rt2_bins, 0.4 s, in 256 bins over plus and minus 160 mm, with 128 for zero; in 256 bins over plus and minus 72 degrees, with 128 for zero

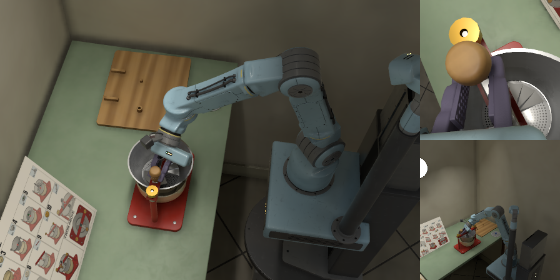R 514 226 199, 26 74 -62, 94 -33 1, 19. Base. Camera 324 932 1473, 4 -55 -84, -99 -13 4

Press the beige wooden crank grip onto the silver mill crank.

0 128 129 125 128 128 128 255 128 128 128
